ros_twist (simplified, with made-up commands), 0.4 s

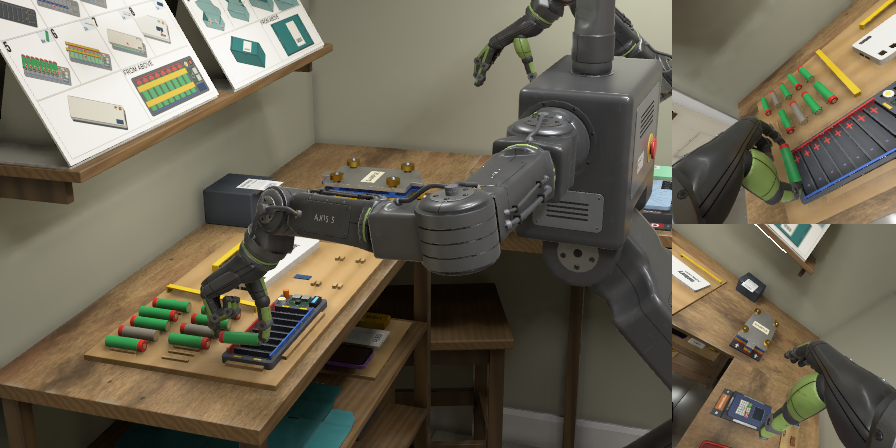R 266 -380 267, 0 0 -100, 100 0 0, 96, tips 15 -12 123, 21 106 124, 4 106 125, -13 107 122, -28 104 102. L 421 441 58, -6 0 -100, -99 -9 6, 40, tips 15 -8 124, 15 -83 125, 7 -43 66, -10 -40 58, -21 -40 53. Base. Camera -307 1585 721, 41 -84 -35, -90 -43 -3

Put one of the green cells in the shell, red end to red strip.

right_twist: {linear: {x: 0.000, y: 0.000, z: 0.000}, angular: {x: 0.00, y: 0.00, z: 0.00}}
right_gripper: {position: 0.096}
right_thumb: {thumb_x: 0.000, thumb_y: 0.000, thumb_z: 0.000}
right_index: {index_x: 0.000, index_y: 0.000, index_z: 0.000}
right_middle: {middle_x: 0.000, middle_y: 0.000, middle_z: 0.000}
right_ring: {ring_x: 0.000, ring_y: 0.000, ring_z: 0.000}
right_little: {little_x: 0.000, little_y: 0.000, little_z: 0.000}
left_twist: {linear: {x: -0.032, y: -0.012, z: 0.000}, angular: {x: -0.01, y: 0.02, z: 0.00}}
left_gripper: {position: 0.025}
left_thumb: {thumb_x: 0.000, thumb_y: 0.000, thumb_z: 0.000}
left_index: {index_x: 0.000, index_y: 0.000, index_z: 0.000}
left_middle: {middle_x: 0.000, middle_y: 0.000, middle_z: -0.004}
left_ring: {ring_x: 0.000, ring_y: 0.000, ring_z: -0.003}
left_little: {little_x: -0.001, little_y: -0.002, little_z: -0.003}
cmd_vel: {linear: {x: 0.000, y: 0.000}, angular: {z: 0.000}}
